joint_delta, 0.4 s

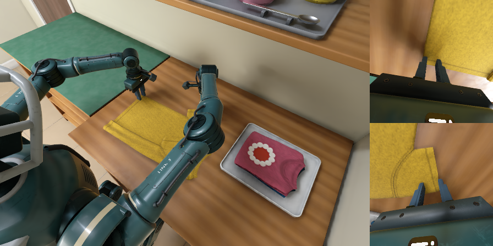R joints 103 15 -122 48 -61 78 -92, 622 -185 824, 0 -1 -100, 88 47 0, 34. L joints 91 23 -91 71 91 -90 -44, 559 123 825, 0 0 -100, -100 3 0, 22. Torso joints 251. Base. Camera 94 -387 1492, 51 30 -81, 49 -87 -1

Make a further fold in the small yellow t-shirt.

R500502500503499499500500 L498500499500499502500512 B500500500
